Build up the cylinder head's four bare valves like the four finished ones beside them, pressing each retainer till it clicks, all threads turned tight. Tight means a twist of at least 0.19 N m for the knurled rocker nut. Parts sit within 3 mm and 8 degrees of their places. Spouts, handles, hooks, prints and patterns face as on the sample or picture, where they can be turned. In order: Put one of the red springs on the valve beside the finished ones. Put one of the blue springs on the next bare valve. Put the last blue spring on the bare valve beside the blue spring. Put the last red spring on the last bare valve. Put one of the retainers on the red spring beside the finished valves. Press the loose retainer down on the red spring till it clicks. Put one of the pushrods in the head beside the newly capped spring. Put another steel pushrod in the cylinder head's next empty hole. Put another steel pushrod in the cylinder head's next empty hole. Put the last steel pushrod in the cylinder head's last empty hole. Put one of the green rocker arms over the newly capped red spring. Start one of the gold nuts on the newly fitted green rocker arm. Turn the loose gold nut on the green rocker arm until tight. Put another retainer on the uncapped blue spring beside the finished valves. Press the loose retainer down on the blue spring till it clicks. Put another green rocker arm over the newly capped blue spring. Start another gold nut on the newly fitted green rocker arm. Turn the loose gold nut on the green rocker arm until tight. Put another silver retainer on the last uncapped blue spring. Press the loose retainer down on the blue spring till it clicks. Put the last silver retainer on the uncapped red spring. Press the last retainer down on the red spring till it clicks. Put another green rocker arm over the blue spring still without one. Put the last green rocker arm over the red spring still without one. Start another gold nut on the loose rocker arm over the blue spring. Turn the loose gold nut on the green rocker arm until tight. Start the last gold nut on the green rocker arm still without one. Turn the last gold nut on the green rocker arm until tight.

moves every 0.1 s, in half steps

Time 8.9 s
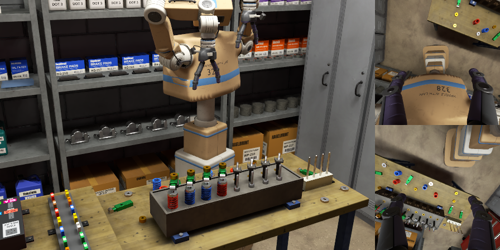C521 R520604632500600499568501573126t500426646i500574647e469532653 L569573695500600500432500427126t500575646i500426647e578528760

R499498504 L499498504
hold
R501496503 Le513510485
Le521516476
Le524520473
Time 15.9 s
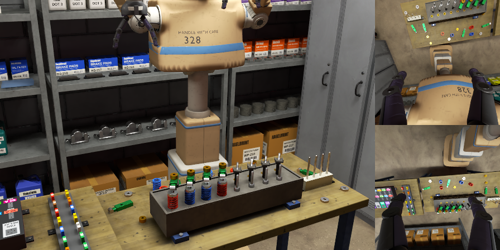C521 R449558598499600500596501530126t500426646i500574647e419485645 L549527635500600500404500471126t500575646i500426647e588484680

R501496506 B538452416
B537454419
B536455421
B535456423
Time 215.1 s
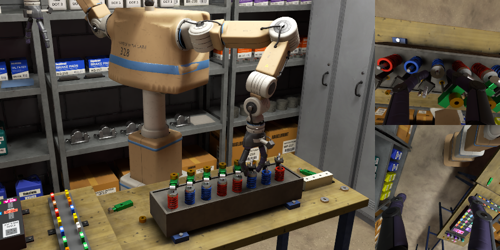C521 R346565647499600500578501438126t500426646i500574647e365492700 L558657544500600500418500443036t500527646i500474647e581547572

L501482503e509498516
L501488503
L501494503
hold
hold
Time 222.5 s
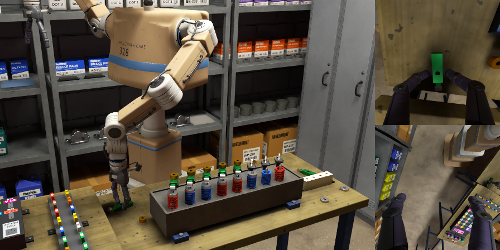C521 R346566647500600500578501438126t500426646i500574647e365492700 L441694547500600500561500421032t500525646i500476646e484589549

hold
L503498499t500495500i500504500
hold
Lt500495500i500504500
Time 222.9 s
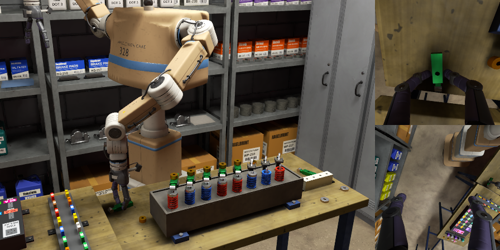C521 R346566647500600500578501438126t500426646i500574647e365492700 L442694547500600500561500421024t500520646i500479646e484589550

Lt500495500i500504500
Lt500495500i500504500
Lt500495500i500504500
Lt500496498i500506498
Lt500489495i500518493
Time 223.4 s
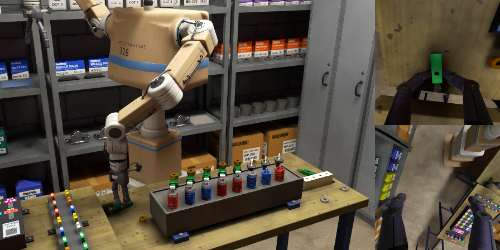C521 R346566647500600500578501438126t500426646i500574647e365492700 L442694547500600500561500421019t500516646i500481647e484589549

Lt500482491i500529486
Lt500480490i500530484
L503492502t500479490i500531484
L503472502i500530485
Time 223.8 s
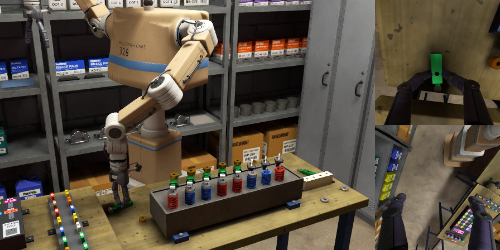C521 R346566647500600500578501438126t500426646i500574647e365492700 L442694547500600500561500421016t500515645i500483646e484589549

L503448499
L506422499500498500500t500480491
L511402498
L526396494502494501500
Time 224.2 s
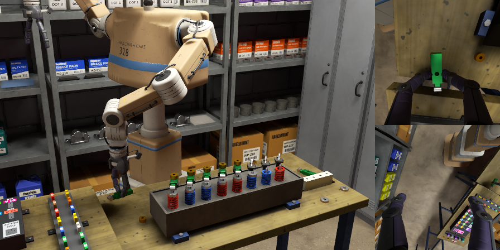C521 R346566647500600500578501438126t500426646i500574647e365492700 L442679547500600499561500421016t500515645i500483646e489582543

L541398490500492500500e543438459
L556408485501490498500e544422460
L570416483501486498500e557416464
L583426482503484499500e571426471
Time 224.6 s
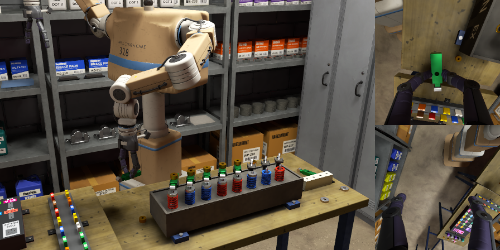C521 R346566647500600500578501438126t500426646i500574647e365492700 L453659544499600499567500426016t500515645i500483646e501566534

L591438485503482499500e577436480
L597448487501480498500e586448489
L601452487501480498500e594460497
L604460489501480498500e605472507
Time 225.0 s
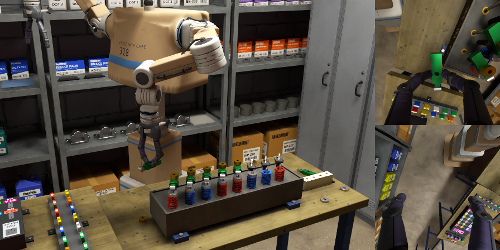C521 R346566647500600500578501438126t500426646i500574647e365492700 L473647540499600499577500436016t500515645i500483646e520555531

L605468495503478499500e610488517
L608472499501478498500
L608476502501478498500
L606482505501478498500
